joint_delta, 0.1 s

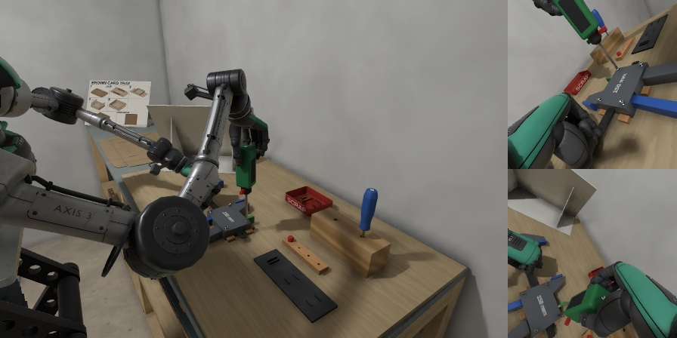R joints 57 18 -40 95 43 -88 14, 544 -24 235, -1 0 -100, 84 55 -1, 36, tips 15 20 124, 21 71 125, 4 71 125, -12 70 121, -27 66 109. L joints 63 57 -89 102 42 -19 31, 514 133 42, 22 -17 -96, -75 60 -28, 0, tips 21 -44 81, 19 -43 122, 6 -43 74, -10 -40 66, -22 -38 59. Torso joints 339. Base. Camera 190 -629 508, 49 77 -40, 85 -53 0

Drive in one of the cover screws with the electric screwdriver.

R493503499496500506496485t503540485i499477493m500489496r501495499l500500500 L501497495494505500496500t500500500i501508496m500500500r500501500l500500500 B500500500
